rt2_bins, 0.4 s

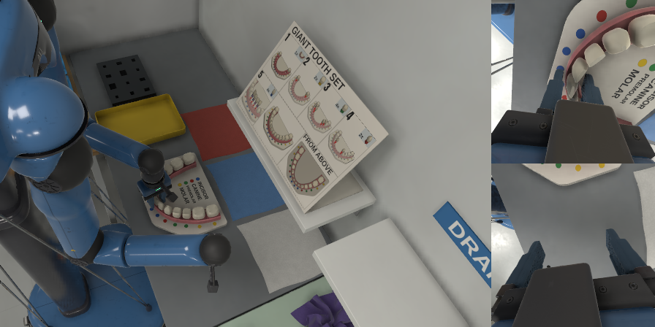R 340 -264 138, 2 36 -93, 100 -5 0, 94. L 268 0 52, 0 0 -100, 98 21 0, 30. Base. Camera 163 -695 1252, 30 50 -81, 92 -38 10

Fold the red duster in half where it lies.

0 130 132 129 128 128 128 81 128 128 137 128 128 128 174 128 128 128
